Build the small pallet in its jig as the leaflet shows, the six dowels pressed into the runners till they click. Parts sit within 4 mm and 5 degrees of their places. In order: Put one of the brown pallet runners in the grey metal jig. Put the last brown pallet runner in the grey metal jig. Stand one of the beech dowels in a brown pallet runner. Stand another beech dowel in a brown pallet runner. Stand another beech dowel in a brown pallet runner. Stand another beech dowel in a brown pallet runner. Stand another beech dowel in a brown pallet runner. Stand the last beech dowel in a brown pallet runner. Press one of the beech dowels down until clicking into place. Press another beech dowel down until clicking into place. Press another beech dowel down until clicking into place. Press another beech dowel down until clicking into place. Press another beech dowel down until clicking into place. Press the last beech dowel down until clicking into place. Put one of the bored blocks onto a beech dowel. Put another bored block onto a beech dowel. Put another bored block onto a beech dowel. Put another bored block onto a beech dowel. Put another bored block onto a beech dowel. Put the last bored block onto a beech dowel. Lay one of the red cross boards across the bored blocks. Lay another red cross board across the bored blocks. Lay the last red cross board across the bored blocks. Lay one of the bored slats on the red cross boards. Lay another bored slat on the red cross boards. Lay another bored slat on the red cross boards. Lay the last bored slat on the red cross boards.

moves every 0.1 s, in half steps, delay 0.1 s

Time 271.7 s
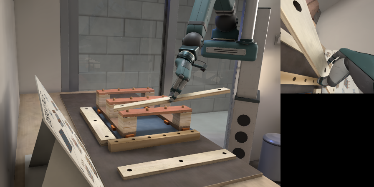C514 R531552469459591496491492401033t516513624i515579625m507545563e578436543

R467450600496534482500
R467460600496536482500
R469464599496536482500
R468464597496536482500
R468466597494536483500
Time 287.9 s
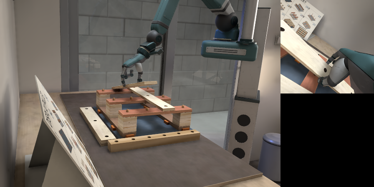C514 R494559533503599487406498467032t515514624i516579626m507544563e555430573

R504532495
R502518496
hold
hold
R501498502
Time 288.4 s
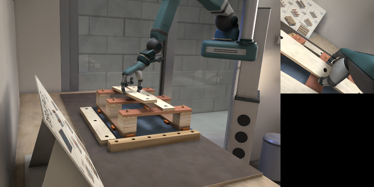C514 R494566531503599486406498467032t514514624i516579626m507544563e552436570

R501500502
R502508499
R501516497499500498500
R501522497
R501522497
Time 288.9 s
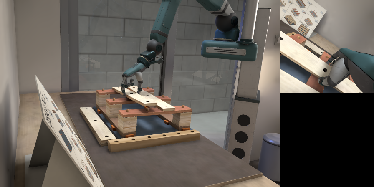C514 R494568531504599486405499467032t514514624i516579626m507544563e551437570

R503516498
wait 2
Rt501509500i501490499m500501500
R500500500t500503500i500497500
Rt500499500i500501500m500499500
Rt500497500i500503500m500499500
